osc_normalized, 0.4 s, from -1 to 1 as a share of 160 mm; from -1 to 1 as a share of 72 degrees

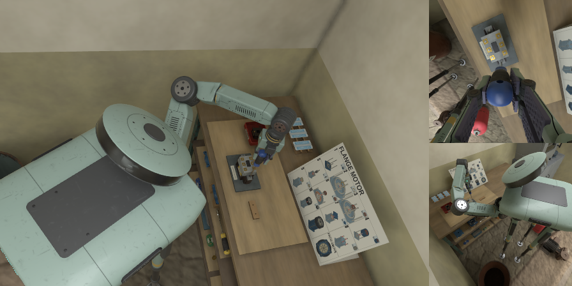R 599 -133 248, 0 0 -100, 61 -79 0, 31. Base. Camera -134 -335 1341, 48 27 -83, 71 -67 19

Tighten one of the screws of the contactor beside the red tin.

[0.014, -0.006, -0.037, -0.005, 0.002, -0.309, 0.64, 0.000, 0.000, 0.000]
